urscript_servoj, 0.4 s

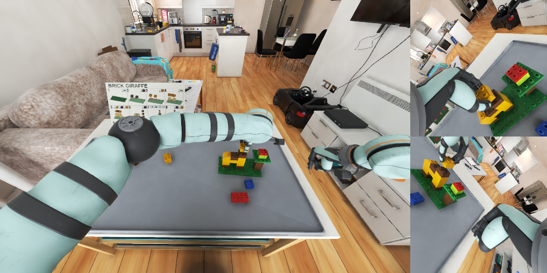R joints 63 109 -64 128 80 -47 62, 459 -362 158, 1 0 -100, 99 10 1, 0, tips 17 37 68, 14 40 104, 5 37 62. L joints 107 8 -83 65 85 -86 106, 566 -160 151, 0 0 -100, -100 9 0, 30, tips 13 -17 105, 18 -59 106, 3 -60 105. Torso joints 186. Base. Head 0 31. Camera 188 -3 554, 73 0 -68, 0 -100 0
servoj([1.1045, 1.8949, -1.1172, 2.2398, 1.3908, -0.8202, 1.0774]) # right
rq_move(255) # right
set_thumb([0.017, 0.037, 0.068]) # right
set_index([0.014, 0.040, 0.104]) # right
set_middle([0.005, 0.037, 0.062]) # right
servoj([1.8707, 0.1460, -1.4491, 1.1321, 1.4770, -1.5001, 1.8494]) # left
rq_move(160) # left
set_thumb([0.013, -0.017, 0.105]) # left
set_index([0.018, -0.059, 0.106]) # left
set_middle([0.003, -0.060, 0.105]) # left
set_torso([0.186])
set_base([0.000, 0.000, 0.0000])
set_head([-0.0016, 0.5492])

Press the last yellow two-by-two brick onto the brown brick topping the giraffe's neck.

set_index([0.014, 0.041, 0.105]) # right
servoj([1.8587, 0.1026, -1.4619, 1.0682, 1.4695, -1.4971, 1.8086]) # left
rq_move(165) # left
set_thumb([0.013, -0.019, 0.105]) # left
set_index([0.018, -0.058, 0.106]) # left
set_base([0.000, 0.000, 0.0003])
